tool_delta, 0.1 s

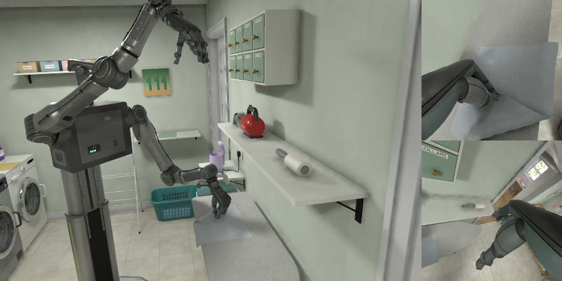R -73 -23 1076, 0 100 0, 81 0 -58, 114, tips 18 -13 147, 25 124 148, 5 125 149, -15 125 145, -33 123 122. L 0 794 1384, -19 97 13, -78 -23 58, 0, tips 18 -45 149, 20 -61 149, 7 -54 75, -12 -51 67, -26 -50 61. Camera 1710, -1 26 97, 100 5 0

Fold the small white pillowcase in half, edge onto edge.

R500499500500500500500 L538465496491498507501t502481494i503515494m500501501r499500500l500500500
